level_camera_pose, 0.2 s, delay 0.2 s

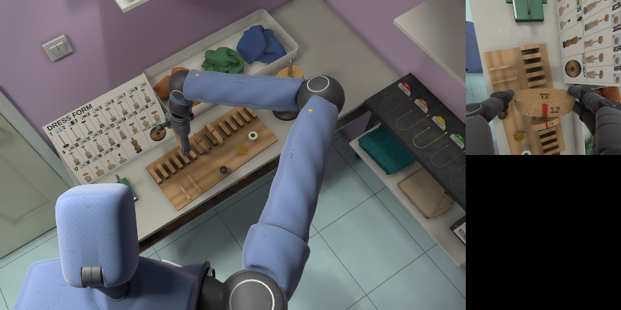R -278 1474 831, -18 98 9, -37 -16 91, 103, tips 0 -66 177, 15 56 178, -15 62 178. Base. Camera 1668, -5 89 45, 100 5 0
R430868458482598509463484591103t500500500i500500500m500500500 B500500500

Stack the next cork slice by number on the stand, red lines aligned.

R449853469459589519485474595088t500507501i500498500m500489500
